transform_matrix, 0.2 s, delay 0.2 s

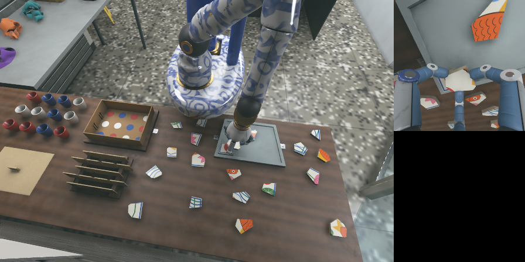R 288 201 42, 0 -2 -100, 77 63 -1, 43, tips 0 -30 134, 25 14 132, -26 15 132. Base. Camera 684 108 753, -52 -8 -85, -15 99 0
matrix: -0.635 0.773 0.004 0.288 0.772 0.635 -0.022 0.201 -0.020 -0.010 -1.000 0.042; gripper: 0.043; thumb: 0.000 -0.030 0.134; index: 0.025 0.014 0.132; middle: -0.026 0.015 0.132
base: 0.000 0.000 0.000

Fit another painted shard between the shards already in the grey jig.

matrix: -0.717 0.697 0.002 0.265 0.697 0.717 -0.019 0.224 -0.015 -0.012 -1.000 0.033; gripper: 0.028; thumb: 0.000 -0.020 0.129; index: 0.015 0.009 0.128; middle: -0.014 0.006 0.126
